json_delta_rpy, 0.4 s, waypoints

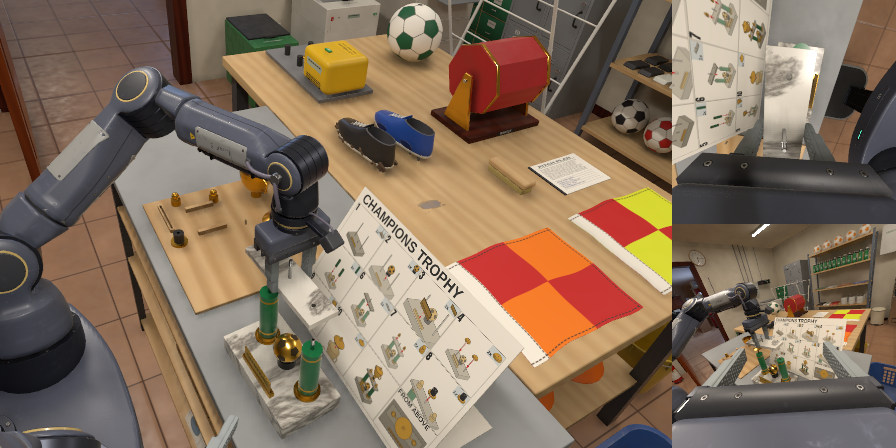R 284 -344 357, 75 66 -7, 65 -75 -12, 110. L 459 -20 224, 0 0 -100, -99 -10 0, 56. Base. Camera 155 -562 876, 44 62 -65, 86 -50 10

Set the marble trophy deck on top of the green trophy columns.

{"right": {"position": {"x": 0.0, "y": -0.1, "z": -0.1}}, "left": {"position": {"x": -14.2, "y": -33.0, "z": -14.1}, "rotation": {"roll": -0.2, "pitch": -0.1, "yaw": -1.1}, "grip": 0.42}}
